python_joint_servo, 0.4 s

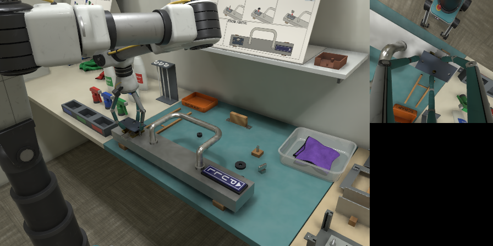R joints 84 21 -112 121 73 -73 16, 404 38 106, -1 1 -100, 4 100 0, 67, tips 0 -43 199, 33 20 201, -33 20 201. Torso joints 452. Base. Camera -146 -763 672, 61 59 -52, 66 -75 -8
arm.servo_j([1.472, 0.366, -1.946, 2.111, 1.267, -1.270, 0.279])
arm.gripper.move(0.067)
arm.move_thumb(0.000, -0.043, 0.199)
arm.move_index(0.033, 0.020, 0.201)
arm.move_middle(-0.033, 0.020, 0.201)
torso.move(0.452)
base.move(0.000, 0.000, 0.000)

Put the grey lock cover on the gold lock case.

arm.servo_j([1.464, 0.391, -1.950, 2.125, 1.244, -1.253, 0.283])
arm.gripper.move(0.052)
arm.move_thumb(0.000, -0.041, 0.199)
arm.move_index(0.017, 0.016, 0.198)
arm.move_middle(-0.017, 0.017, 0.199)
